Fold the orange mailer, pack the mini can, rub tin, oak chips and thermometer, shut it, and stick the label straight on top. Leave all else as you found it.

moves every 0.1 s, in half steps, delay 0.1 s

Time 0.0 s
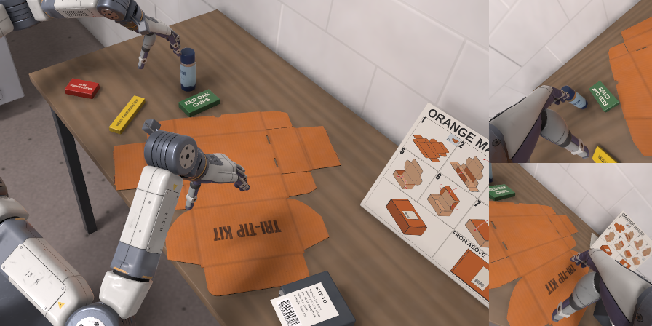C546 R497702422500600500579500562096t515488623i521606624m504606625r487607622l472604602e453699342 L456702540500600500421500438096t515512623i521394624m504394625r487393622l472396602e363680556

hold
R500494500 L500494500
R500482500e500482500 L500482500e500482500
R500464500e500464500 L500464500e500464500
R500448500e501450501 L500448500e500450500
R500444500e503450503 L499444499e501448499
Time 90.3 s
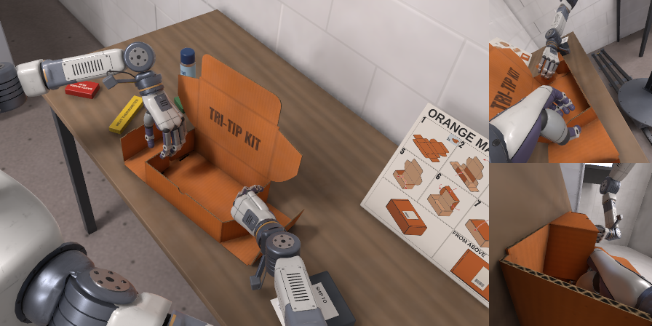C546 R522729436528550582411481542000t509542622i521552625m505554624r488555623l472550609e539682311 L462716468487598485425500567032t515477624i521430626m504430625r487430622l473427609e374681475

L449498576516500485500
L443510583519500482500
L453510568515500487500
L478506539510500493500
hold
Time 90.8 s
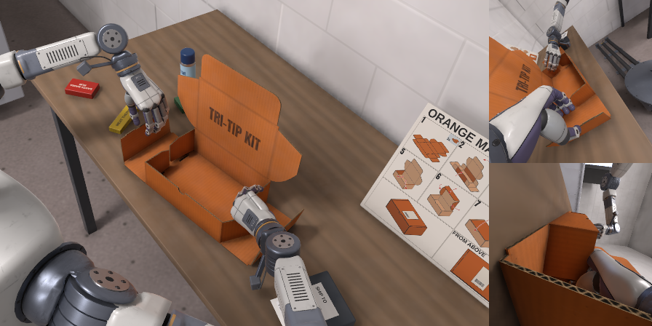C546 R522728436528550582411481542000t509542622i521552625m505554624r488555623l472550609e539682311 L450713484500600498425501566032t515477624i521430626m504430625r487430621l473427609e361680476

hold
hold
hold
hold
L506504503
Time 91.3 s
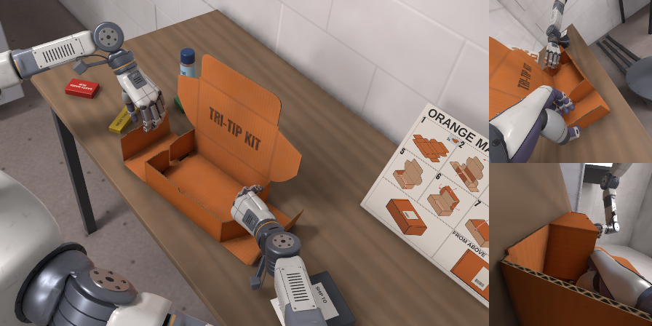C546 R522729436528550582411481542000t509542622i521552625m505554624r488555623l472550609e539682311 L450713486501600500425500567032t515477624i521430626m504430625r487430621l473427609e360680476

L506506503
hold
L504504504
hold
hold
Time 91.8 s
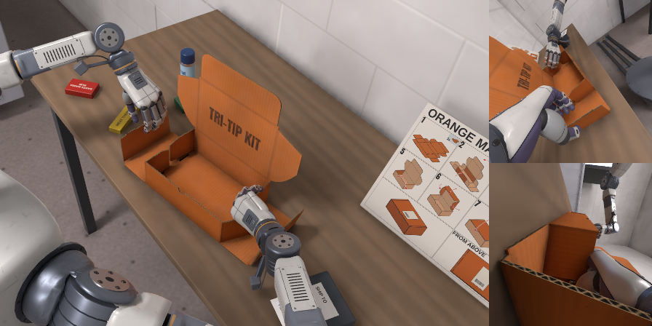C546 R522729436528550582411481542000t509542622i521552625m505554624r488555623l472550609e539682311 L450714486501600500425500567032t515477624i521430626m504430625r487430621l473427609e360680476

L503530503e496504499
L501558501
L501574501
L503568503
L503560503
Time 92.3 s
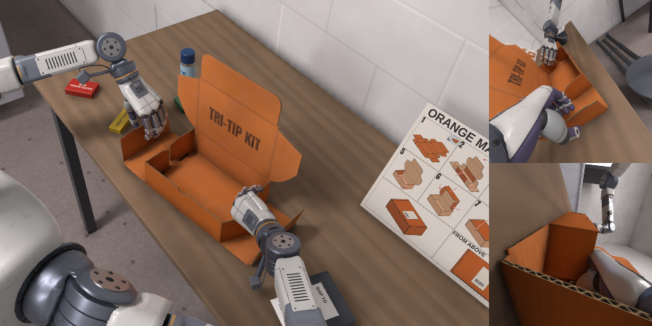C546 R522729436528550582411481542000t509542622i521552625m505554624r488555623l472550609e539682311 L450722486500600500425500567032t515477624i521430626m504430625r487430621l473427609e360683475

L503552503
L501534501
hold
hold
hold
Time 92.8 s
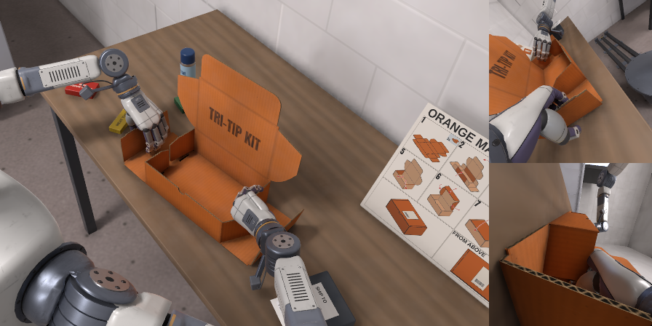C546 R522729436528550582411481542000t509542622i521552625m505554624r488555623l472550609e539682311 L450732486501600500425500567032t515477624i521430626m504430625r487430621l473427609e360687474

hold
Lt500495500i500506500m500505500r500505500l500505500
hold
Lt500495500i500506500m500505500r500505500l500505500
Lt500496500i500506500m500505500r500505500l500505500
Lt500496500i500506500m500505500r500505500l500505500
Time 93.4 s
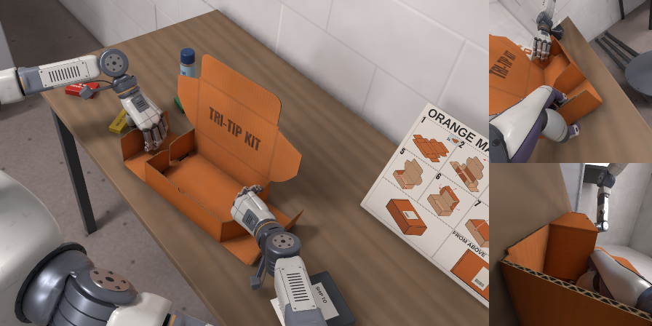C546 R522729436528550582411481542000t509542622i521552625m505554624r488555623l472550609e539682311 L450732486501600500425500567022t515472624i521435626m504435625r487434622l473432609e360687474

Lt500496500i500506500m500505500r500505500l500505500
Lt500496500i500507500m500505500r500505500l500505500
Lt499496500i500506500m500505500r500505500l500505500
Lt499496500i500507500m500505500r500505500l500505500
Lt500495500m500505500r500505500l500505500
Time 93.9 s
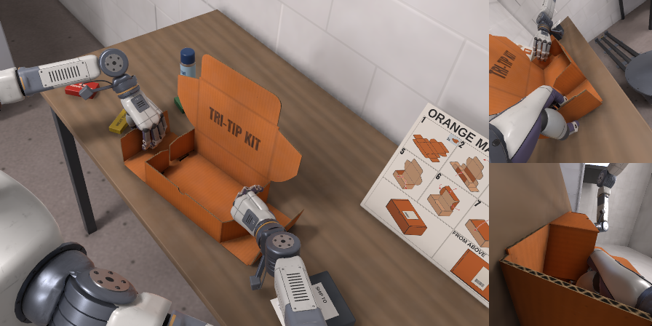C546 R522729436528550582411481542000t509542622i521552625m505554624r488555623l472550609e539682311 L450732486501600500425500567008t515466624i521444626m504442625r487442622l472440609e360687474

Lt500495500m500505500r500505500l500505500
Lt500495500m500505500r500504500l500504500
Lt501488495i500510496m500502498r500507500l500507500
Lt503476489i499517493m500505496
Lt505466482i498522490m500507495r501506497
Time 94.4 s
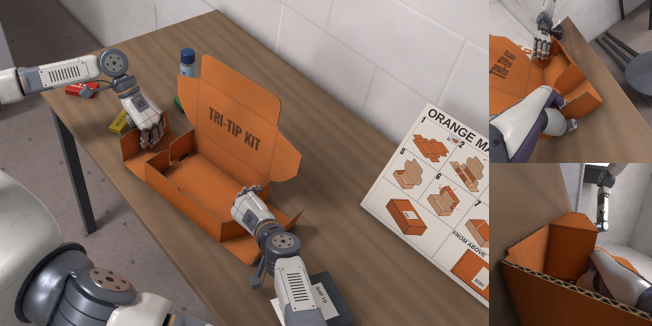C546 R522729436528550582411481542000t509542622i521552625m505554624r488555623l472550609e539682311 L450732486501600500425500567000t515463625i521448626m504448626r487448622l472447609e360687474

Li498520490r502507497
Li498520490l501502499
L503502503499500501500r502506497
hold
Lr501506497
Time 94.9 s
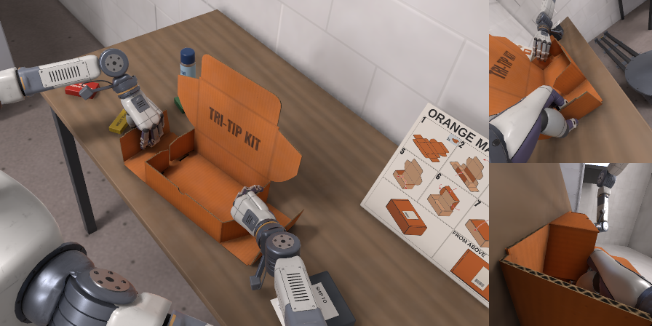C546 R522729436528550582411481542000t509542622i521552625m505554624r488555623l472550609e539682311 L450732486501600500426501567000t515462624i521450625m504449624r487450622l472451609e360687474

L506492500503500503500
L511472497509500511500
L518452489515498516500
L526444483516498518500
Rr500493497 L534444474518498519500
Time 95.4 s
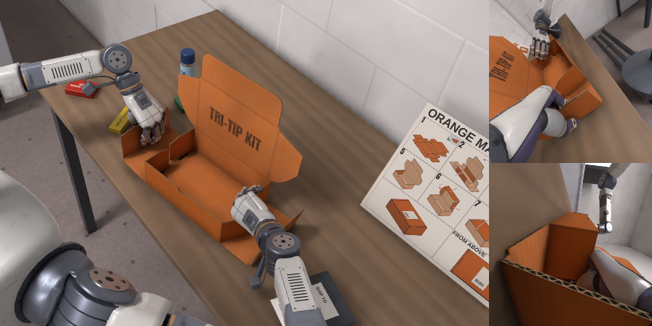C546 R522729436528550582411481542000t509542622i521552625m505554624r488554622l472550609e539682311 L451727485495600505426493567000t515462624i521450625m504449624r487450622l472451609e362684475

L544448467516500521500t504466483m501504499e558450510
L549454461516500521500
L553464457518500519500
L552474458516498518500
L549484461515498516500
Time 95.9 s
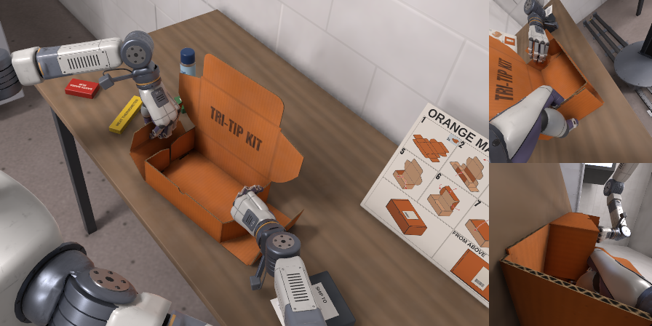C546 R522728436528550582411481542000t509542622i521553625m505553624r487554622l472550609e539682311 L459714478479596520429471564000t515462624i521451625m504449625r487450622l472450609e376673477

L545490466512498514500
L540496469509500511500
L530500479506500508500
L517502491
hold
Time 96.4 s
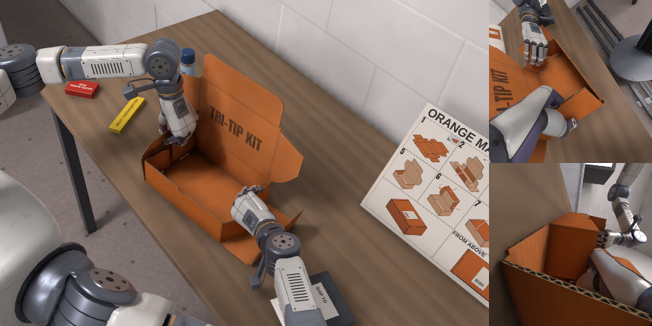C546 R522729436528550582411481542000t509542622i521553625m505553624r487554622l472550609e539682311 L468711470468590529433457561000t515462624i521450625m504449625r487450622l472450609e390669475

hold
Lt503473488i498514493m500503498r501505497
Lt501491497i499505498m500501499r500502499l500501500
Lt500501500i500499500m500499500r500499500l500499500
Lt500503500i500497500m500497500r500497500l499496500
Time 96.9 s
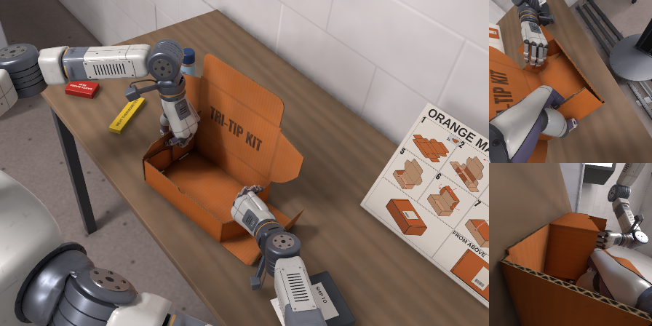C546 R522729436528550582411481542000t509542622i521553625m505553624r487554622l472550609e539682311 L468711469468590529434456561000t515463624i522450625m504449624r487450622l472450609e390669474

Lt500504500i500495500m500495500r500495500l502499499
Lt500515499i500481500m500483500r500483500l500477500
Lt500528498i499472500m500478501r500472500l502468498
Lt500531497i499477500m500475501l501470499
Lt500526497i499484500m500483501r501486500l500483499
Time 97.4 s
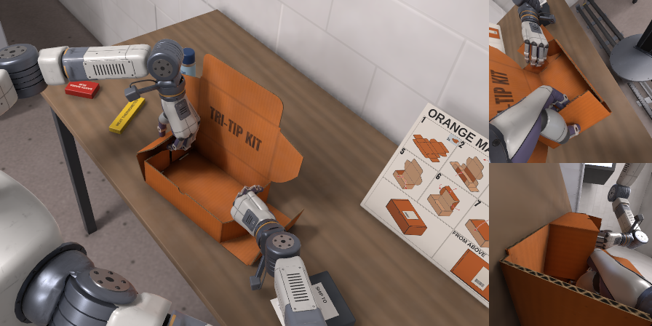C546 R522729436528550582411481542000t509542622i521553625m505554624r487554622l472550609e539682311 L468711469468590529433457560030t515479624i522433626m504434625r487434622l472430610e390669474

Lt500505500i500493500r501493499l500495500
Lt500494502
Lt500490502
L504498501499500499500
L503468500491500492500r500499500
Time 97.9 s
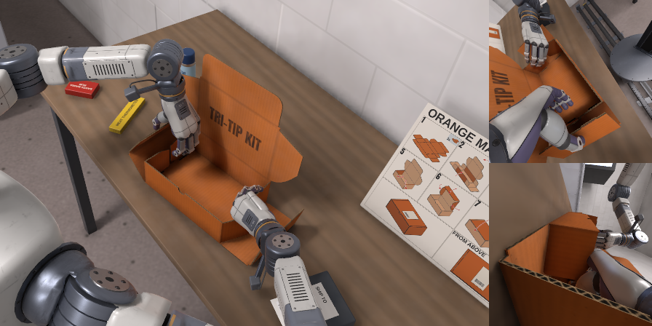C546 R522729436528550582411481542000t509542622i521553625m505554624r487554622l472550609e539682311 L468711469468590529433457560062t515494624i521417626m504417626r488417621l473414609e390669474

L500438500482500481500
L492432509473500470500t500499500
L482450516466500463500t500498500
L470476527459500456500e410544509
L460498534456500454500e401562501
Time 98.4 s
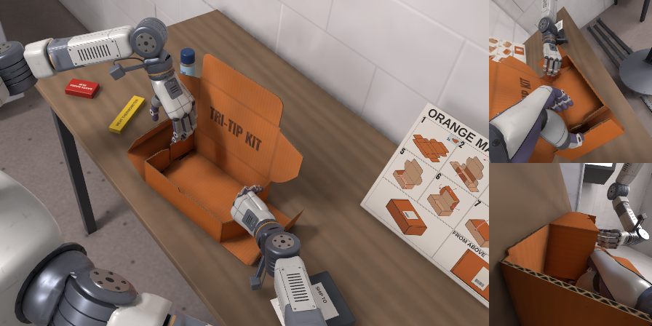C546 R522729436528550582411481542000t509542622i521553625m505554624r487554622l472550609e539682311 L467699469485598514427480566059t515491624i521417626m504417626r488416621l473414609e382670476

L454514542453498448500e401574493
L451522545453500448500e410578483
L450534549451500447500
L448546550453500448500
L453560549456500454500
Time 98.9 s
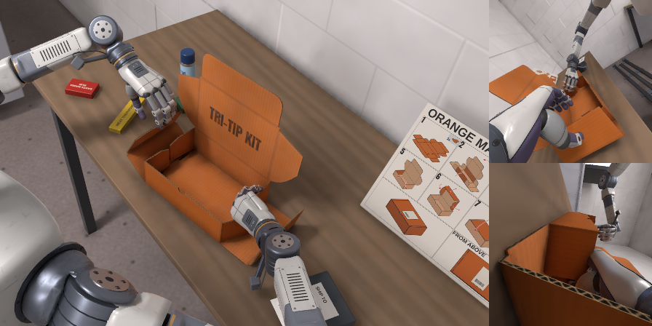C546 R522729436528550582411481542000t509542622i521553625m505554624r487554622l472550609e539682311 L457701477528593476431537563057t515490624i521417626m504417626r488416621l473414609e359687474

L458572543463500461500
L474582531472500471500
L487588518481500480500
L503576503487502488500
L512560492491500492500e516524488
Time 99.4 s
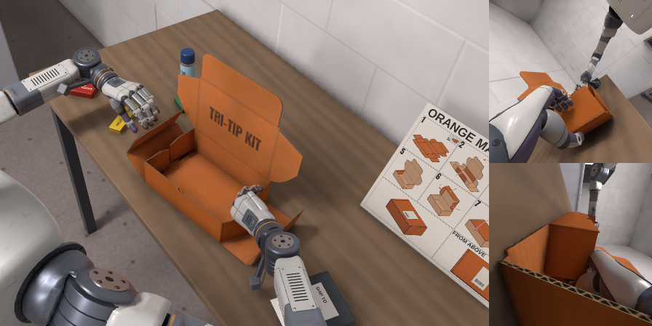C546 R522729436528550582411481542000t509542622i521553625m505554624r487554622l472550609e539682311 L449716484554570453448572547057t515490624i521417626m504417626r488416621l473414609e356703466

L528528482496500496500
L536508473
L542490466
L542486466
L540482469502500504500
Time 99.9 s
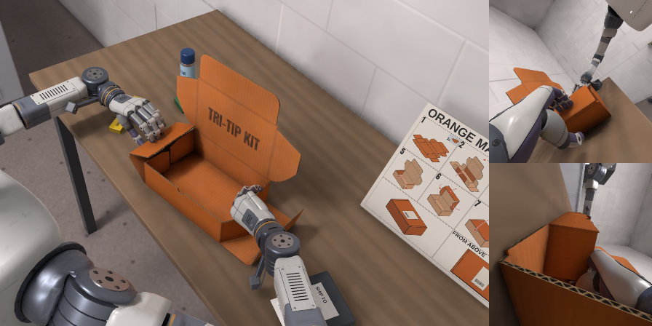C546 R522729436528550582411481542000t509542622i521552625m505554624r487555623l472550609e539682311 L454722479557565450452576544057t515490624i521417626m504417626r488416621l473414609e359708463

L538480473503500506500m499500499
L537480474507500510500
L536486473510500512500
L534494474513500515500
L534502474513500515500m501500501e509480514
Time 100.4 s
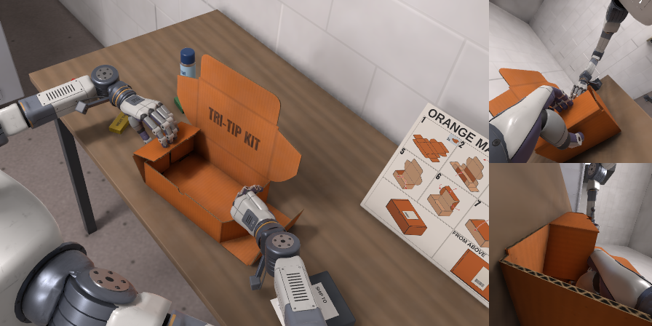C546 R522729436528550582411481542000t509542622i521552625m505554624r487555623l472550609e539682311 L463718472552571453447571547058t515490624i521417626m503417625r488416621l473414609e361707464

L534506474515500516500
L530508479513500515500t500498501
L521508486509500511500t500498500
hold
Lt500498500r500504500l500504500
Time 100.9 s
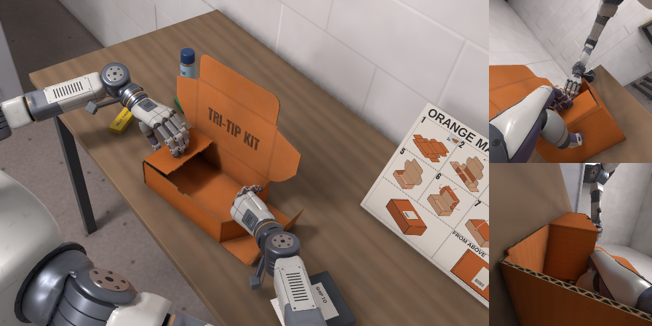C546 R522729436528550582411481542000t509542622i521552625m505554624r487555623l472550609e539682311 L468719467543582461439558555059t515491625i521417626m504417626r488416621l473414609e363702467

Lt500494500i500503500m500502500r500506500l500506500
Lt500492500i500504500
L507508501500500506500
L509516502504500517500
L510520501504502528500
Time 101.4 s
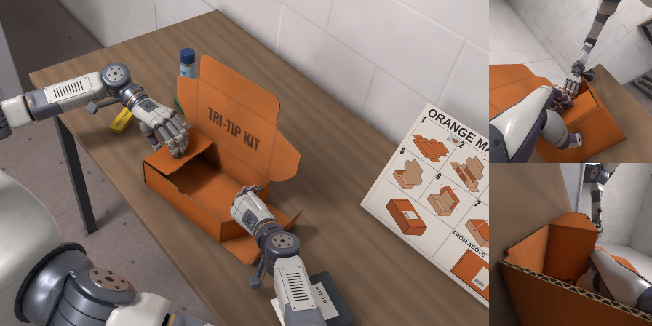C546 R522729436528550582411481542000t509542622i521552625m505554624r487555623l472550609e539682311 L468719467542583462438556555056t515490624i521420626m504418626r488422621l473420609e363702467

L511526502504502534500
L510528504500502533500m500501499
L509530505496502531500
L505530507490504529500t500493500i500503500m500504500l500504500
L505532510488504527500i500504499
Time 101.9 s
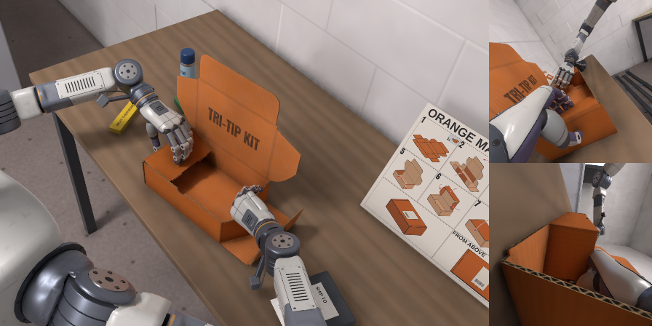C546 R522729436528550582411481542000t509542622i521552625m505554624r487555623l472550609e539682311 L469724467520591464427539557051t515486624i521421626m504420625r488422621l473420609e370696470

L502532510487502526500t500494499i500504499m500504500l500505500
L500530511485502525500t500494499i500504499m500504499l499504500
L499532507488502519500t500494499i500503500m500504499l499504500
L497534500496502513500t500495500i500504500m500504500l500501500
L498534496505504513500t500494499i500504500m500503500r500501500l500502500
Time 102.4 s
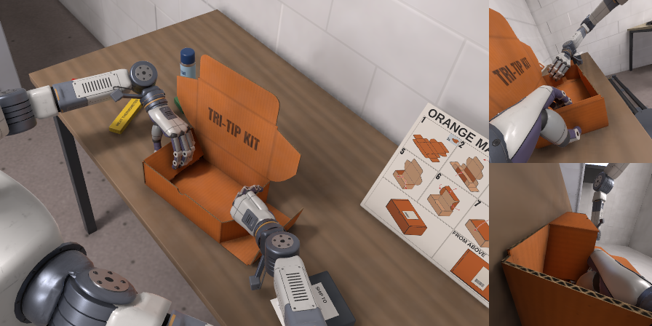C546 R522729436528550582411481542000t509542622i521552625m505554624r487555623l472550609e539682311 L468730468500589454422529556037t515478623i521427625m504425624r488422621l473425609e380695470

L498536496512508516500t501493499i500505500m500504500
L501542496514510521500t501492499i500504500m500504500
L503544494511510524500i500504500r500501500e528486499
L503544494510508525500t500493499i500504499m500503500
L504544496508508524500t500492499m500503500
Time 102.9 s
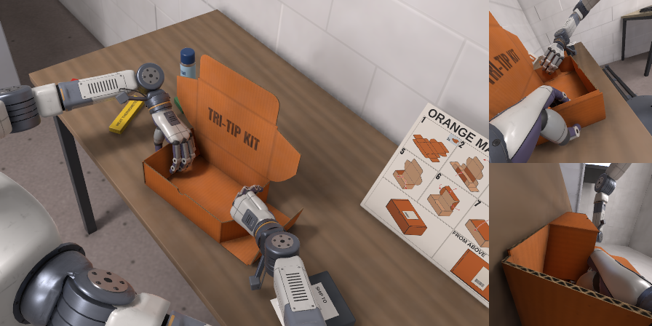C546 R522728436528550582411481542000t509542622i521552625m505554624r487555623l472550609e539682311 L467733468490593465423515562028t516474623i521432625m505430625r488423621l472427609e383692470

L501540496502506521500r500501500
L501538496496504516500i500503500m500502500
Lt499493499m500502500
Lr500501500
Lt498495499i500501500
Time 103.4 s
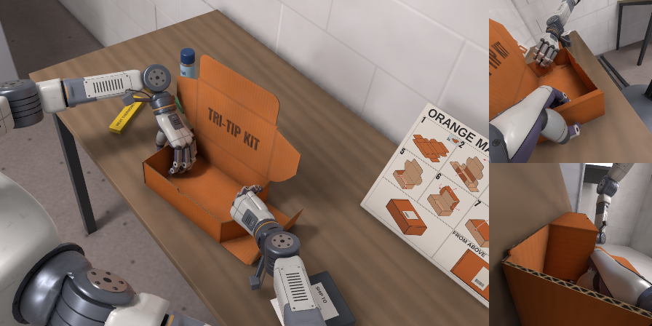C546 R522728436528550582411481542000t509542622i521552625m505554624r487555623l472550609e539682311 L467734469483595473424505565023t517472623i521435624m505433625r488424621l472427609e385689471

Lt498497499i500499500
Lt498499500m499500500
Lt498496499i499500500
L498530496486500509500t500482495i499508498m500504499r500502500l501501500
L496524499483498504500t501476492i499511497m500506498r500503500
L494516500477496498500t501474492i500511497m500507498
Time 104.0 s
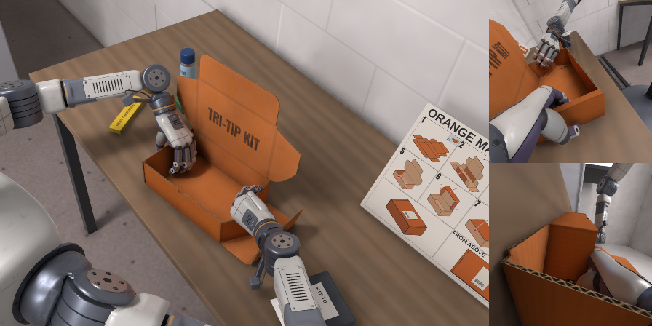C546 R522729436528550582411481542000t509542622i521552625m505554624r487555623l472550609e539682311 L467734469484595472424506565022t516473624i520437624m504435625r488426621l472428609e385689471

L496508502474494495500t502473491i500511497m500506498r500503500l500501500
L496500502473492491500t502472490i500511497m500506498r500503500
L494494503474488490500t504469489m501504499r500503499l501501500
L496492504477488490500t505467487r500503499l501502500
L497492506480488492500t506466486i500509496r500503500
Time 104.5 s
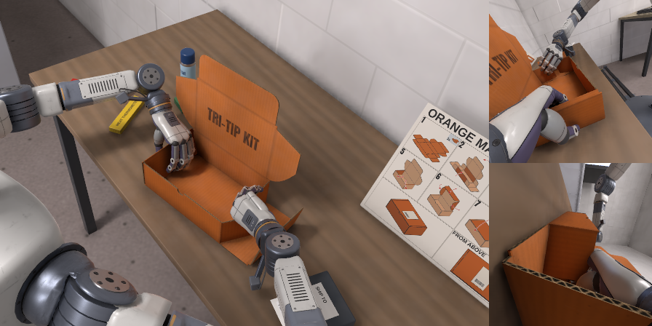C546 R522729436528550582411481542000t509542622i521552625m505554624r487555623l472550609e539682311 L467733468492592462424519562019t513474624i521441624m504439624r488431621l472429609e382692470

Lt507462484i500513495m500506498
L503500506t507462484i500514495m500507498r500502500l501501500
R497528506 L503512506t508461483i499514495r500503499l501502500
L503528506t508460482r500503499
L502540504t508459481i499513494
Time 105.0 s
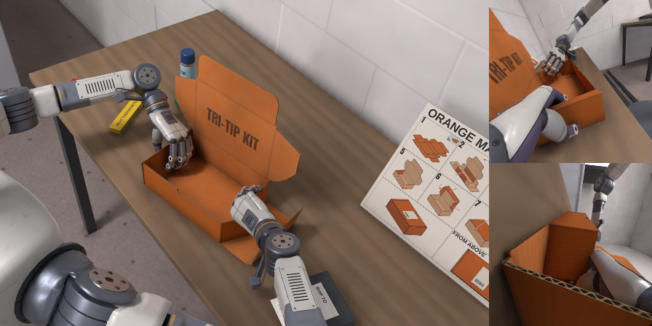C546 R522729436528550582411481542000t509542622i521552625m505554624r487555623l472550609e539682311 L466732468495591459424523561015t514473624i521443624m504442624r488435620l472432609e381693470

L502552504t505460482i499514494m500506497r500502500l501501500
L502552504t505459481i499515493m500506497r500502500l501501500
Lt504459480m500506497l501501500
Lt504458479r500502500l501501500
Lt504458479i500515493r500502500l501501500
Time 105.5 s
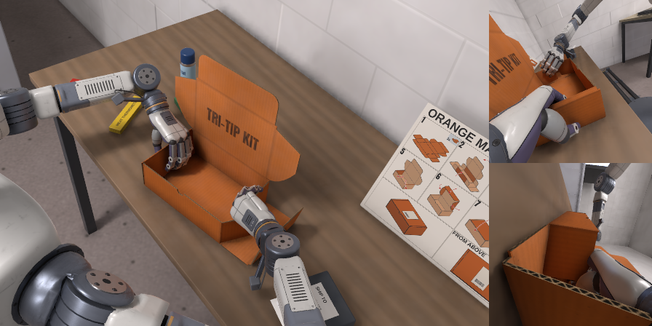C546 R522728436528550582411481542000t509542622i521552625m505554624r487555623l472550609e539682312 L467733468496592462425523562012t516471624i520444623m504443623r488437620l472434609e381694470

Lt504457478m500506497r500502500l501501500
Li500516493r500502500l501501500
L503544500483490509500t501476492i499508497m500503499r500501500
L503536500489494515500t499500500i499500500m500499500r500499500l500499500
L504536498495496520500t499502500i498497500m500497500r500496500l500497500
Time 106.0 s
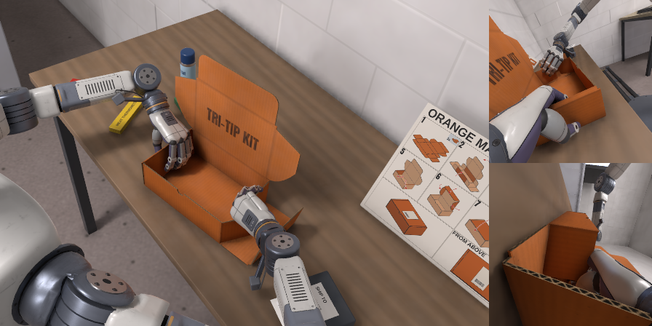C546 R522728436528550582411481542000t509542622i521552625m505554624r487555623l472550609e539682312 L467733469495593464425521563012t517471624i522445623m504444623r488440620l471436609e381693470

L506542497498500523500t499504500i499496500m500495500r500494500l500494500e525494496
L504546498501502525500t499504500i499492501m500491501r500493501l501494500
L501544499503506527500t498503500i500489502m500492502l502496500
L500542497501506525500t498501500m500493502
Lt499499500i501496501r500498501
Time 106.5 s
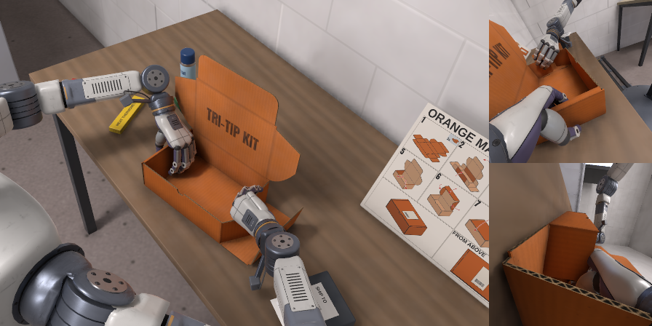C546 R522729436528550582411481542000t509542622i521552625m505554624r487555623l472550609e539682311 L467735469484595474425505566028t516477624i520434625m504434624r488432621l471429609e385690471

hold
hold
L497528497485500508500t500495500i500505500m500504500r499503501l501505500
L497520497479498502500r499504501
L497512500474496498500i500505500m500504500l501505500
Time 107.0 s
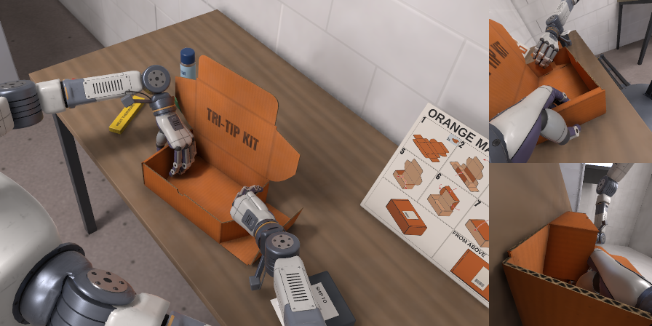C546 R522729436528550582411481542000t509542622i521552625m505554624r487555623l472550609e539682311 L467735469484595473424506565026t515474624i521434625m504433625r487433622l472431609e385689471

L494504503474494495500t500501500i500505500m500505500r500506500l500504500
L494496503477492492500t500499500i500505500r500506499l500504500
L495492506478490491500i500506500m500505500r501501499l500504500
L495492506481490491500i500506500m500505500l501505500
L496494507484492494500i500502500m500505500l501505500
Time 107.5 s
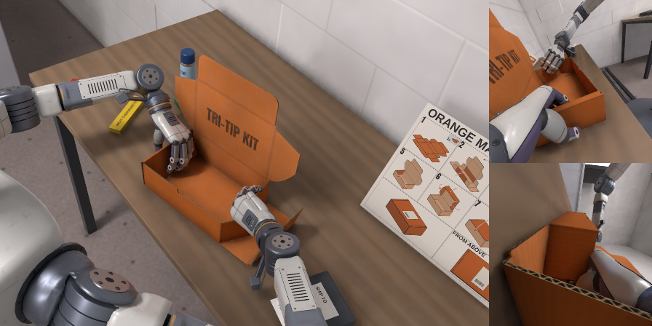C546 R522729436528550582411481542000t509542622i521552625m505554624r487555623l472550609e539682311 L467732468493591460423521560023t514478625i521441626m504439625r487438622l472438609e382693470

L500498506490494496500t502488498i499505498m500502499r500501500l501506500
L500502506t504471491i499513494m500505497r500502499l501501500
Lt506457481i499520490m500508495r500504499l501502499
Lt506455478i499520490m500509495r500505498l501503499
Lt506457478i500515493m501508497
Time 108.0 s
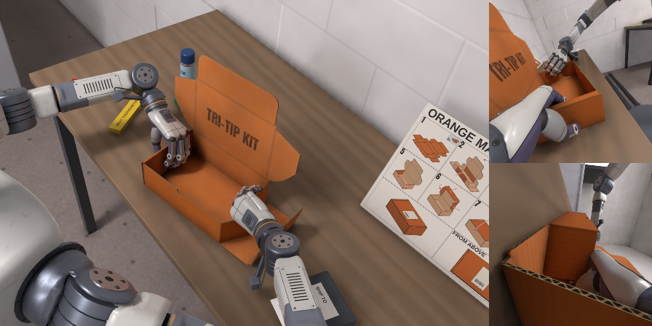C546 R522729436528550582411481542000t509542622i521552625m505554624r487555623l472550609e539682311 L466732468496590456422525558006t514471624i518451622m504448622r488440620l472442609e380694470

L507504501i502515493
L507516501t506458478r500501500
L507530501m500504498l500502500
L506544500
L506554500i499517491r500501500l501501500
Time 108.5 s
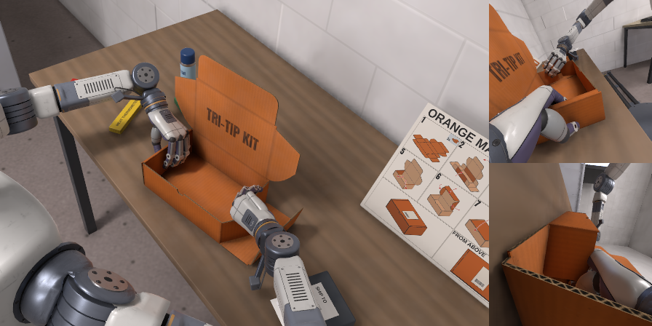C546 R522728436528550582411481542000t509542622i521552625m505554624r487555623l472550609e539682311 L466732468496590457423525559004t516469624i520451623m505450622r488443619l472445609e380694470

L506556500t505458478l501501500
Lr500501500
Lr500501500
hold
hold
L506558497t500478492i499509496m500502499
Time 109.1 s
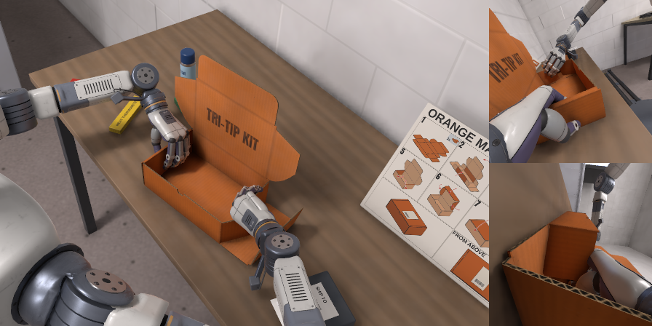C546 R522728436528550582411481542000t509542622i521552625m505554624r487555623l472550609e539682312 L466733469497592460424524560003t519468623i521450623m505449622r488445619l472445609e381694470

L506564497t499500500i500501500m500501500l500499500
L504566496t500502500i500498500m500498500r500497500l500498500
Lt499503500i500496500m500495500r500495500
Lt497502500i501489501m500490502r500493501l500489500
Lt495500500i500488501m500490502r500494501l501489500
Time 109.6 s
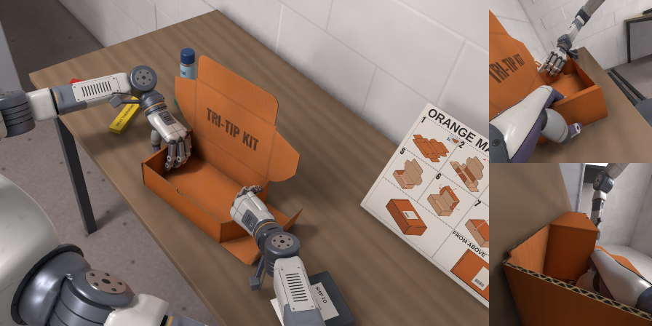C546 R522729436528550582411481542000t509542622i521552625m505554624r487555623l472550609e539682311 L467734469502592461424527559011t520474624i522449623m505448622r488442619l471443609e379696469

L497558497t494498500i499491501m499492502r500495502l502489500
Lt494497500i499495501l503492500
Lt495496500m499497501l503494500
L496548499t496505500i500490501m500490501r500491500l504487499
L496532499481500518500l503488499e517502496
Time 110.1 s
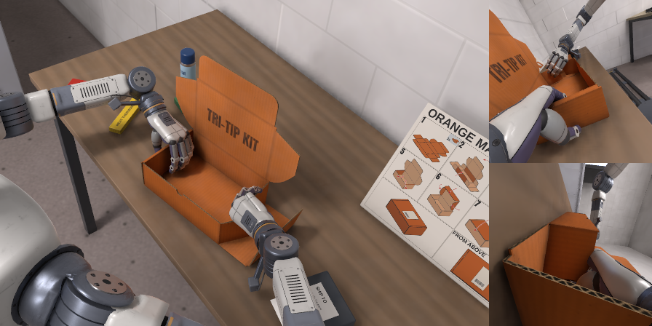C546 R521728435528550582411481542000t509542622i521552625m505554624r487555623l472550609e539682311 L468734469504592462424528558025t515477624i521436625m504437624r488435622l472429609e378696469

L496516499t498506499l503490499e513496501
L496502499481500515500t501501500m500497500l503495499
L497488500482498511500t502499500l503498499
L500476503486498506500t503498500l502500500
L500476503l501501500
